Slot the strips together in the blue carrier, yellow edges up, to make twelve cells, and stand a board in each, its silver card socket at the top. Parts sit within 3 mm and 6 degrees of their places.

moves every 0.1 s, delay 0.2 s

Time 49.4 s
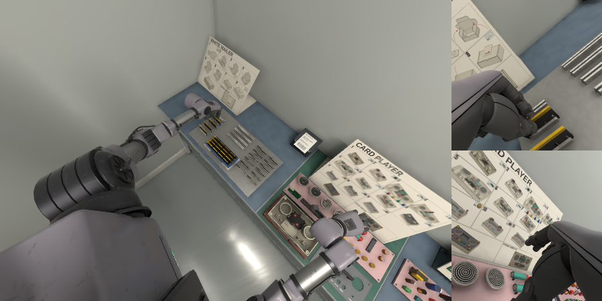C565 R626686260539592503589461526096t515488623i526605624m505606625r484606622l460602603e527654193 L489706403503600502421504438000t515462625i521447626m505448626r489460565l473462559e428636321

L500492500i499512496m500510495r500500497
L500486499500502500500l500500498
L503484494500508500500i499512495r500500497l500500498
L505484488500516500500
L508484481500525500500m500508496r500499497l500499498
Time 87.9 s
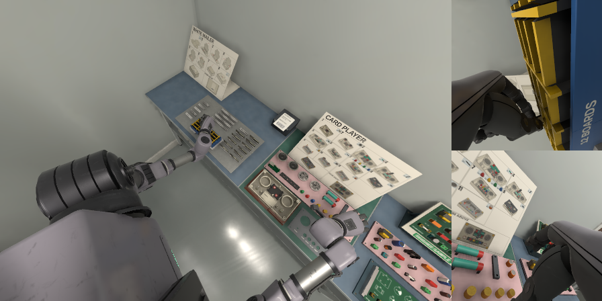C565 R623684258539592503588461526096t515488623i526605624m505606625r484606622l460602603e525652190 L465698390441537571423501436000t524463626i521447624m505464573r489467567l474468563e421648289

Lt495507500i501492500
Lt498503500i500498500
Lt500499500i500501500
Lt502497500
hold
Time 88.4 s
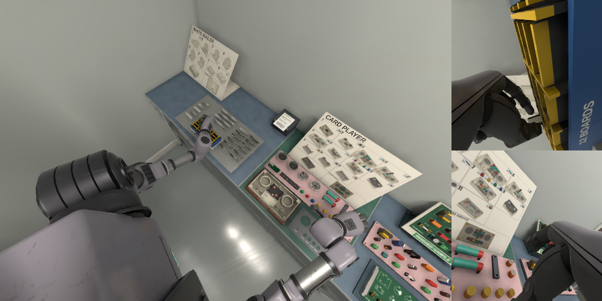C565 R623684258539592503588461526096t515488623i526605624m505606625r484606622l460602603e525652190 L465698390441537571424501436001t521468625i522438625m505464573r489467567l474468563e421648289

Lt501498500
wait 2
L500499501
L500497501
L500494500
L500492500
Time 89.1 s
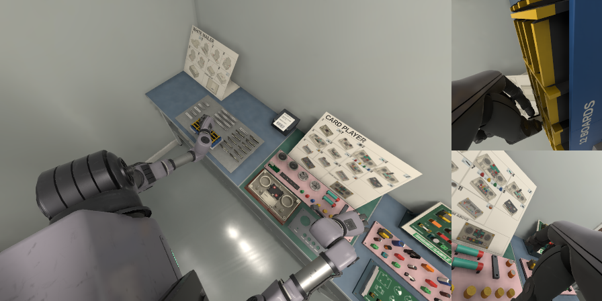C565 R623684258539592503588461526096t515488623i526605624m505606625r484606622l460602603e525652190 L465698390441537571424501436000t523465625i522440625m505464573r489467567l474468563e421648289

L500487500
L502483501499500499500
L509483500494499494500
L518486499487499488500
L528491497481499483500
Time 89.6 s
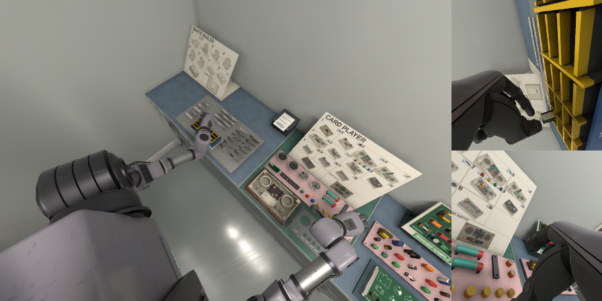C565 R623684258539592503588461526096t515488623i526605624m505606625r484606622l460602603e525652190 L466691390442542570424501435000t523465625i522440625m505464573r489467567l474468563e419647290

L535494497475499478500
L540498496472499475500
L543501496470499473500
L544505495469499473500
L545509495468498472500
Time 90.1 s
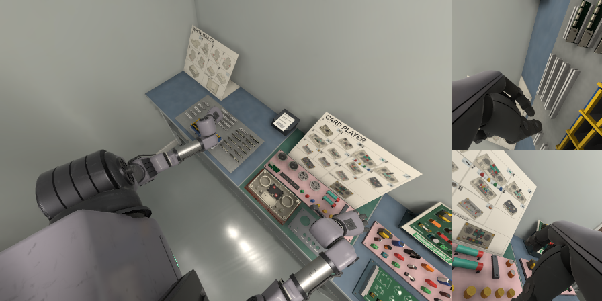C565 R623684258539592503588461526096t515488623i526605624m505606625r484606622l460602603e525652190 L485691388466585541426503433000t523465625i522440625m505464573r489467567l474468563e424646298

L542512496469498473500
L540514497470499473500
L534517498473499476500
L529519498476498479500
L520520498483498484500
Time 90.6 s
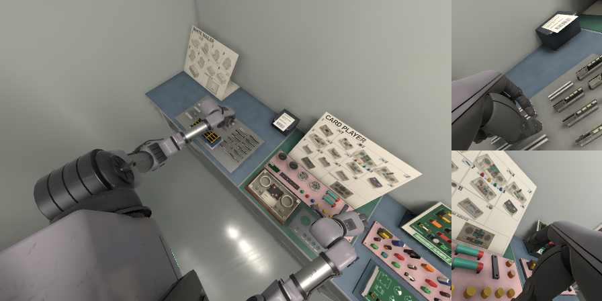C565 R623684258539592503588461526096t515488623i526605624m505606625r484606622l460602603e525652190 L508697384510599490428501431000t523465625i522440625m505464573r489467567l474468563e433641310

L512520499489499490500
L505520499495500495500
L502518500
L501515500
L501510501
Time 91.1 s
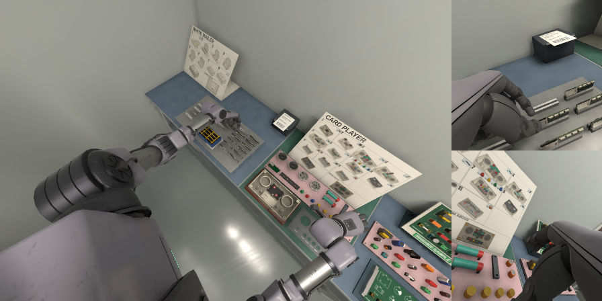C565 R623684258539592503588461526096t515488623i526605624m505606625r484606622l460602603e525652190 L515707383526593473428500430000t523465625i522440625m505464573r489467567l474468563e442640314

hold
hold
hold
hold
hold
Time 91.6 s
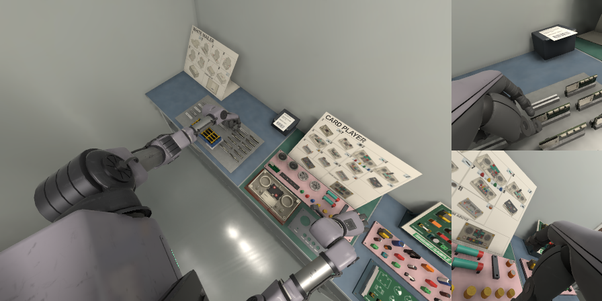C565 R623684258539592503588461526096t515488623i526605624m505606625r484606622l460602603e525652190 L516710383526593473429500430000t523465625i522440625m505464573r489467567l474468563e444640314

Lt500497500i499508499
hold
hold
Li500504499
Lt500497499i500505499
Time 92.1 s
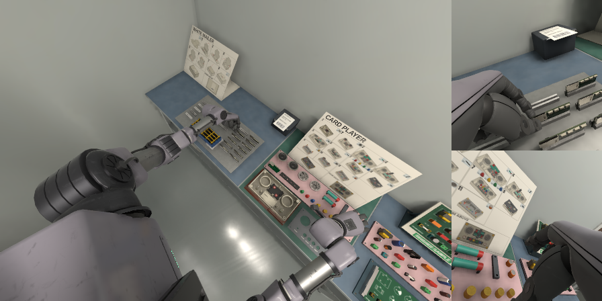C565 R623684258539592503588461526096t515488623i526605624m505606625r484606622l460602603e525652190 L516709383526593473429500430000t523463625i521446625m505464573r489467567l474468563e444640314

Lt500495498i499506498
Lt500494498i499507498
Lt500492497i499507497
Lt500491497
hold
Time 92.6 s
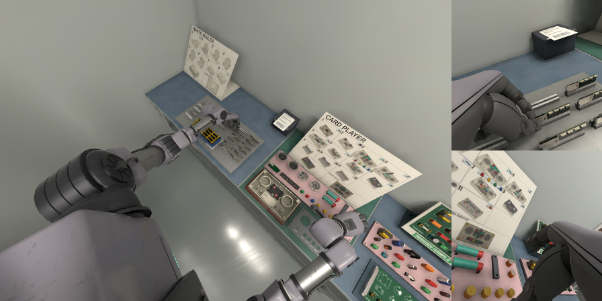C565 R623684258539592503588461526096t515488623i526605624m505606625r484606622l460602603e525652190 L516709383526593473429500430000t522463625i521448625m505464573r489467567l474468563e444640314

hold
L500493500
L498485500501500501500
L489476501505500505500
L479470500511501511500
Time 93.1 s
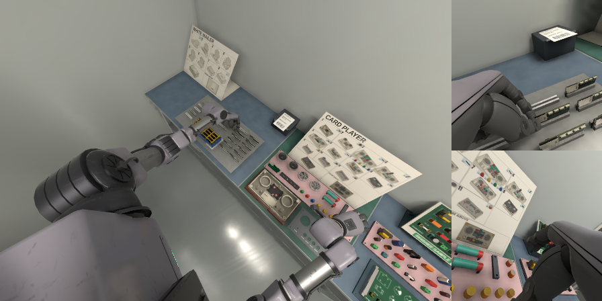C565 R623684258539592503588461526096t515488623i526605624m505606625r484606622l460602603e525652190 L515707383526593474429500430000t522463625i521448625m505464573r489467567l474468563e442640314

L469465500518501517500
L462463499523502521500
L457464499527502524500
L454467499529502526500
L453472500530502528500
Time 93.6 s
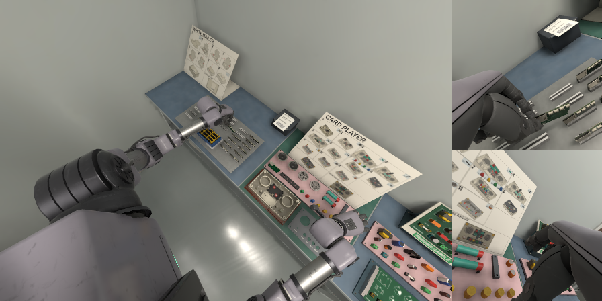C565 R623684258539592503588462526096t515488623i526605624m505606625r484606622l460602603e525652190 L498690384496600506427501432000t522463625i521448625m505464573r489467567l474468563e423640309

L453478500530503529500
L455484500531503528500
L457490499530502527500
L462497500527502526500
L468502501523501523500
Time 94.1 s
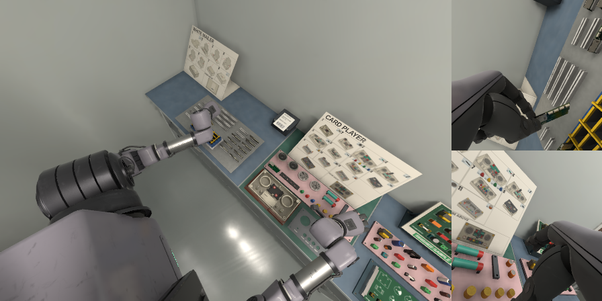C565 R623684258539592503588461526096t515488623i526605624m505606625r484606622l460602603e525652190 L473677386454570555424501435000t522463625i521448625m505464573r489467567l474468563e410641297

L476505501519501518500
L483506501513501512500
L491504500507501506500
hold
L499501501500500501500
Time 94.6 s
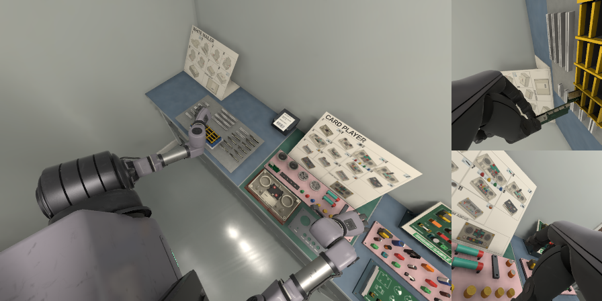C565 R623684258539592503588461526096t515488623i526605624m505606625r484606622l460602603e525652190 L461677387441538571423498437000t522463625i521448625m505464573r489467567l474468563e408642291

L500501501
hold
L500500499
L499504498501500499500
L499509496502500498500
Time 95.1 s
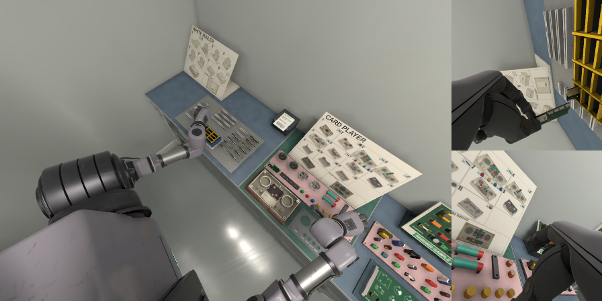C565 R623684258539592503588461526096t515488623i526605624m505606625r484606622l460602603e525652190 L461678387441537571423498437000t522463625i521448625m505464573r489467567l474468563e408642291

L499517497502500497500
L499524498502500498500
L499529500
L500531500500501499500
L500529500
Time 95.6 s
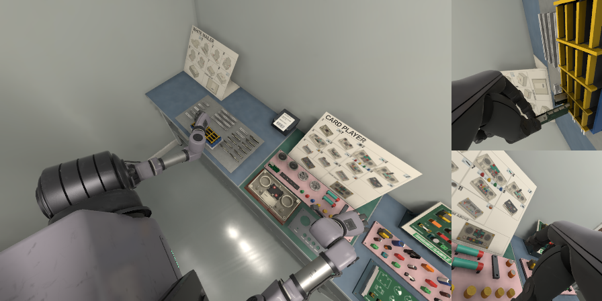C565 R623684258539592503588461526096t515488623i526605624m505606625r484606622l460602603e525652190 L461687386441536572423502437000t522463625i521448625m505464573r489467567l474468563e410645287

L500522500
L500513500500500500500
L500507500
hold
L500502500
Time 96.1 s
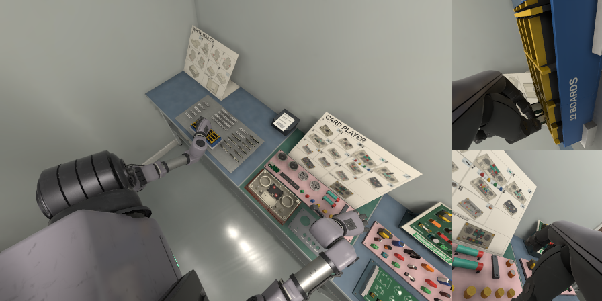C565 R623684258539592503588461526096t515488623i526605624m505606625r484606622l460602603e525652190 L461697386442537573422502437000t522463625i521448625m505464573r489467567l474468563e415647286

L500502500
L500503500
L499502499501500498500
L498502498502500497500
Lt502498500i500500499
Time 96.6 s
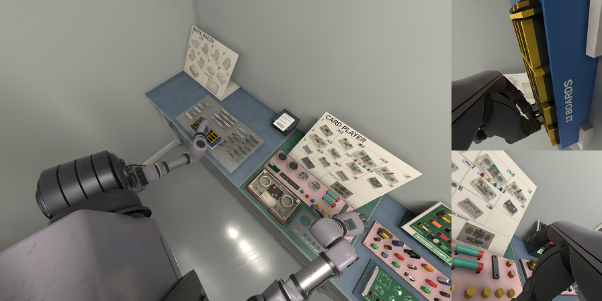C565 R623684258539592503588461526096t515488623i526605624m505606625r484606622l460602603e525652190 L461698386443537573422504437000t522463625i521448624m505464573r489467567l474468563e415647286

hold
Lt503496500i500501498
Lt503495500i500503499
Lt502500500i500500499
Lt501503499
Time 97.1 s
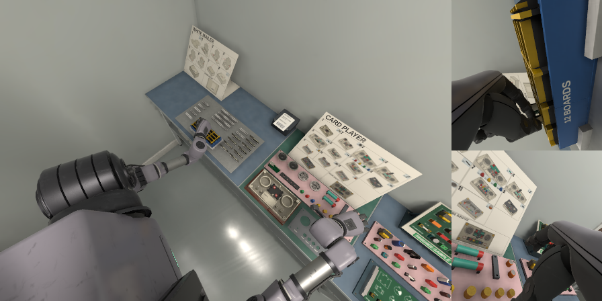C565 R623684258539592503588461526096t515488623i526605624m505606625r484606622l460602603e525652190 L461698385443537574422506437000t523463626i521446624m505464573r489467567l474468563e414647286

Lt499505498i500499499
Lt497506497i500498500
L499500500i500498501
Lt499500500
Lt500497502
